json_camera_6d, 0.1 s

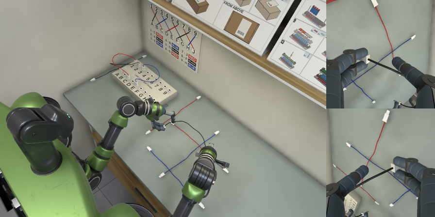R 188 211 1236, 17 20 97, -28 95 -15, 40, tips 0 -29 146, 12 29 147, -12 29 147. L 20 70 1356, 50 49 72, 85 -46 -28, 40, tips 0 28 146, 12 -29 147, -12 -29 147. Base. Camera 1218, 0 -65 -76
{"right": {"position": [0.188, 0.211, 1.236], "rotation": [0.947, 0.242, -0.213, -0.277, 0.949, -0.152], "gripper": 0.040, "thumb": [0.000, -0.029, 0.146], "index": [0.012, 0.029, 0.147], "middle": [-0.012, 0.029, 0.147]}, "left": {"position": [0.020, 0.070, 1.356], "rotation": [-0.191, -0.743, 0.641, 0.846, -0.456, -0.276], "gripper": 0.040, "thumb": [0.000, 0.028, 0.146], "index": [0.012, -0.029, 0.147], "middle": [-0.012, -0.029, 0.147]}, "base": [0.000, 0.000, 0.000]}

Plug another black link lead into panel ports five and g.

{"right": {"position": [0.187, 0.211, 1.236], "rotation": [0.947, 0.240, -0.213, -0.275, 0.949, -0.153], "gripper": 0.038, "thumb": [0.000, -0.029, 0.146], "index": [0.012, 0.027, 0.147], "middle": [-0.012, 0.026, 0.146]}, "left": {"position": [0.020, 0.070, 1.356], "rotation": [-0.191, -0.743, 0.641, 0.846, -0.456, -0.276], "gripper": 0.036, "thumb": [0.000, 0.028, 0.146], "index": [0.012, -0.025, 0.146], "middle": [-0.012, -0.026, 0.147]}, "base": [0.000, 0.000, 0.000]}
